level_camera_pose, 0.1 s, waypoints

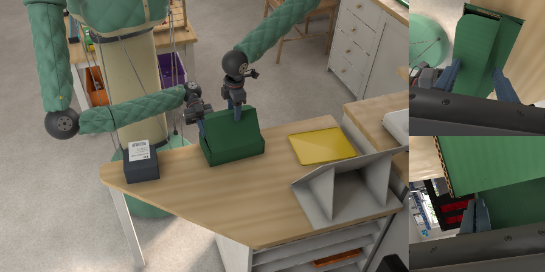R -41 974 1033, 27 26 -93, 96 -1 28, 2. L 67 899 1070, -1 100 0, 30 1 -95, 56. Camera 1068, -3 69 72, 100 5 0
R490743508527526407596499528002 L517725518499600500530501405056

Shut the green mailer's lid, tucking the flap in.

R490743508528526407596498528000 L517725517500600500530500405056
